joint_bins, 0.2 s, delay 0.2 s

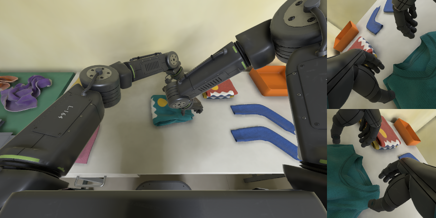R joints 116 11 -136 115 83 -77 158, 451 -120 840, -1 0 -100, 50 -87 0, 48, tips 13 9 104, 18 70 105, 3 70 105, -11 71 102, -23 72 91. L joints 83 -2 -100 45 125 -56 -61, 570 -115 833, 0 0 -100, 8 100 0, 48, tips 13 -9 104, 18 -70 105, 3 -70 105, -10 -70 102, -23 -72 92. Torso joints 651. Base. Head 0 54. Camera 127 -1 1311, 58 0 -81, 0 -100 0

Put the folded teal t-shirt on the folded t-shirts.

122 126 126 125 124 129 131 152 128 128 128 128 128 128 128 128 128 128 128 128 128 128 128 123 127 129 124 126 129 124 153 128 128 128 128 128 128 128 128 128 128 128 128 128 128 128 128 128 128 128 128 128
